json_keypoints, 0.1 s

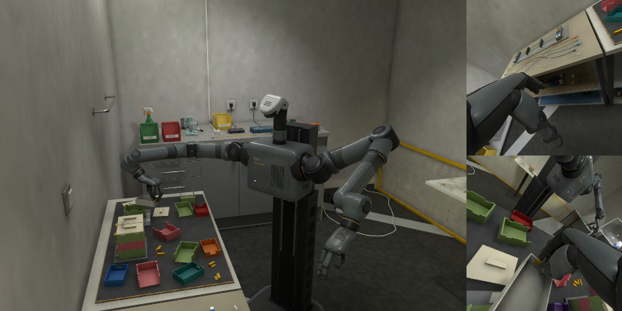R 408 -491 947, 1 15 -99, -50 86 13, 2, tips 17 38 124, 24 57 124, 6 55 124, -14 43 56. L 421 467 976, 0 0 -100, -100 9 0, 96, tips 17 13 122, 29 -106 123, 6 -107 125, -13 -40 67. Base. Camera 1412 898 1681, -72 -63 -29, -65 76 -1
{"right": {"points": [406.9, -509.2, 1065.7, 413.3, -500.6, 945.7, 402.2, -481.6, 948.5], "thumb": [16.5, 37.7, 123.5], "index": [24.4, 57.3, 124.3], "middle": [5.6, 55.5, 124.2], "ring": [-13.6, 43.1, 56.0]}, "left": {"points": [421.1, 466.5, 1095.6, 363.4, 472.1, 975.6, 478.9, 462.1, 975.5], "thumb": [16.9, 13.0, 121.8], "index": [29.1, -106.0, 123.5], "middle": [5.6, -106.9, 124.6], "ring": [-13.1, -39.9, 66.7]}, "base": [0.0, 0.0, 0.000]}

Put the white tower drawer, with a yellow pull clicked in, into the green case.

{"right": {"points": [410.0, -531.5, 1064.6, 416.7, -521.3, 944.8, 404.2, -505.9, 947.1], "thumb": [21.5, 69.6, 107.6], "index": [23.4, 39.3, 116.3], "middle": [5.6, 41.3, 116.9], "ring": [-13.4, 43.2, 56.0]}, "left": {"points": [421.2, 466.5, 1095.6, 363.4, 472.0, 975.7, 479.0, 462.0, 975.6], "thumb": [16.9, 12.7, 122.0], "ring": [-13.0, -39.9, 66.6]}}
